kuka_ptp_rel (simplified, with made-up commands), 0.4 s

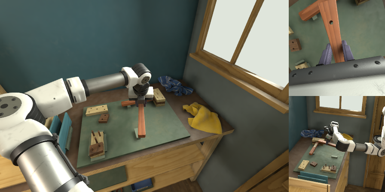R joints -39 108 87 112 88 76 -59, 736 -163 153, 30 -8 -95, -27 -96 0, 28. Torso joints 628. Base. Camera 253 -26 593, 76 -24 -61, -30 -95 0

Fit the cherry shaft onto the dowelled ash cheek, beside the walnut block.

PTP_REL {A1 -2.47, A2 -0.64, A3 -1.23, A4 3.05, A5 2.08, A6 5.29, A7 -16.60}
GRIP(0.0)
